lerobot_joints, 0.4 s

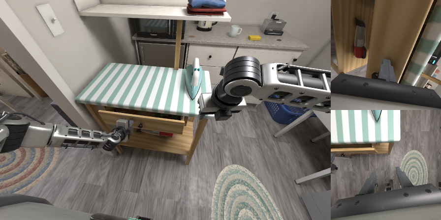R joints 82 37 -86 122 67 -90 73, 407 -102 1018, 30 0 -95, 18 -98 5, 54. L joints 50 48 -109 87 -31 -47 35, 499 269 772, 85 -1 -52, 52 -1 85, 0. Torso joints 485. Base. Head 9 49. Camera 117 12 1356, 65 10 -75, 15 -99 0
{"right_j1.pos": 82.0, "right_j2.pos": 37.5, "right_j3.pos": -86.1, "right_j4.pos": 122.2, "right_j5.pos": 66.6, "right_j6.pos": -90.5, "right_j7.pos": 73.0, "right_grip.pos": 49, "left_j1.pos": 50.4, "left_j2.pos": 47.6, "left_j3.pos": -109.4, "left_j4.pos": 87.2, "left_j5.pos": -30.9, "left_j6.pos": -47.0, "left_j7.pos": 35.4, "left_grip.pos": 0, "t1.pos": 485.1, "forward.pos": 0.0, "left.pos": 0.0, "turn_left.pos": 0.0, "pan.pos": 8.6, "tilt.pos": 48.7}

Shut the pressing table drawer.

{"right_j1.pos": 82.1, "right_j2.pos": 37.5, "right_j3.pos": -86.0, "right_j4.pos": 122.1, "right_j5.pos": 66.7, "right_j6.pos": -90.5, "right_j7.pos": 72.9, "right_grip.pos": 49, "left_j1.pos": 52.9, "left_j2.pos": 44.6, "left_j3.pos": -110.1, "left_j4.pos": 82.0, "left_j5.pos": -28.8, "left_j6.pos": -43.9, "left_j7.pos": 36.0, "left_grip.pos": 0, "t1.pos": 484.4, "forward.pos": 0.0, "left.pos": 0.0, "turn_left.pos": 0.0, "pan.pos": 8.6, "tilt.pos": 48.7}
